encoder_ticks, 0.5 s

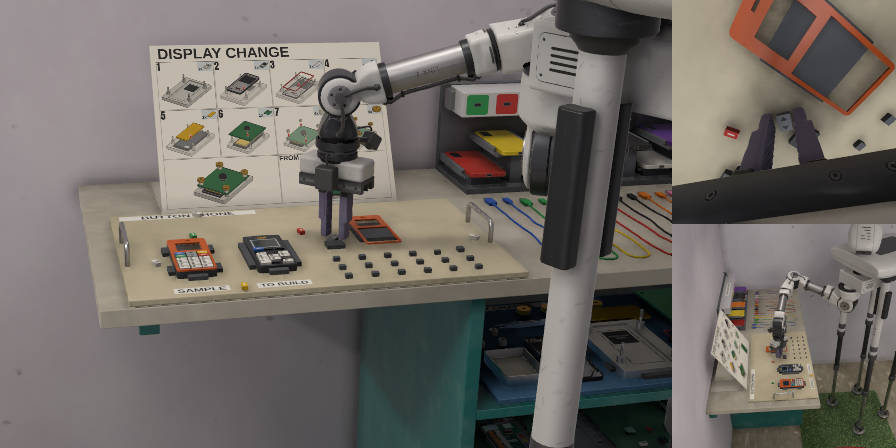R joints 59 105 -103 111 -80 73 119, 702 -46 27, 0 0 -100, -94 -33 0, 21. Torso joints 645. Base. Camera -525 1120 633, 68 -65 -33, -68 -73 3
2722,3245,875,3314,1138,2876,3407,21,645,0,0,2048

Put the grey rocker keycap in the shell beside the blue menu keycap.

2721,3245,875,3313,1138,2877,3407,9,645,0,0,2048
